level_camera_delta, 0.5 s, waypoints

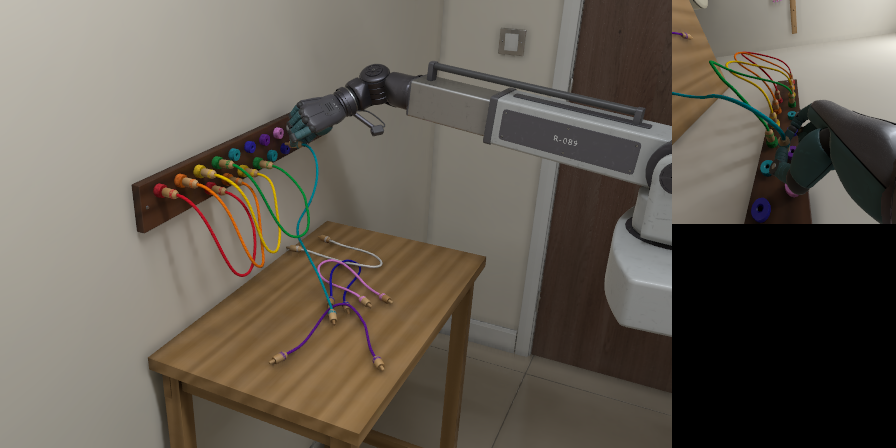R -91 474 1443, -71 68 16, -44 -26 -86, 0, tips 19 35 103, 20 61 105, 7 33 70, -8 28 64, -17 31 56. Base. Camera 784, 0 42 91, 100 -1 0

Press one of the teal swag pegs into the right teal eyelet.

R493504515500500500500t500507496i501493496m500500499r500500499l500500501 B500500500
